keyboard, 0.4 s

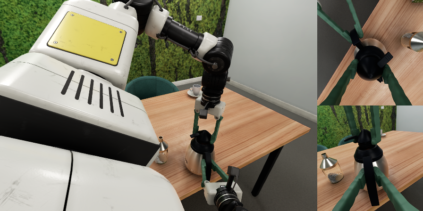R 188 511 429, -3 24 97, 100 0 3, 13. L 185 443 516, 0 100 0, -79 0 62, 59. Camera 1360, 0 51 86, 100 0 0

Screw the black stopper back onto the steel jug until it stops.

R> x13 L> x9
